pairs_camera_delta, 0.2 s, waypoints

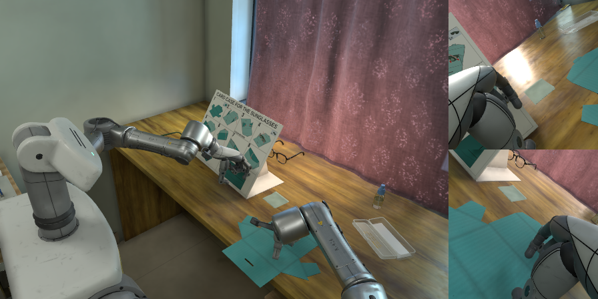R 168 296 1058, -13 81 57, 47 -46 75, 30, tips 14 19 122, 17 83 123, 7 47 80, -11 43 72. L 41 111 1232, 15 90 42, -93 27 -25, 32, tips 14 -17 124, 17 -83 125, 7 -47 80, -11 -43 71. Base. Camera 1565, 2 -86 -51

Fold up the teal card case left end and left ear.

R: position x=+0 y=+0 z=+0 thumb thumb_x=+0 thumb_y=+0 thumb_z=+0 index index_x=+0 index_y=+0 index_z=+0 middle middle_x=-1 middle_y=+0 middle_z=+0 ring ring_x=+0 ring_y=+0 ring_z=-1 | L: position x=+28 y=+33 z=-20 rotation rx=+2.0 ry=+4.4 rz=+2.3 grip=+1 thumb thumb_x=+0 thumb_y=+0 thumb_z=+0 index index_x=+0 index_y=+0 index_z=+0 middle middle_x=+0 middle_y=+0 middle_z=+0 ring ring_x=+0 ring_y=+0 ring_z=+0 | base forward=+0 left=+0 turn_left=+0.0
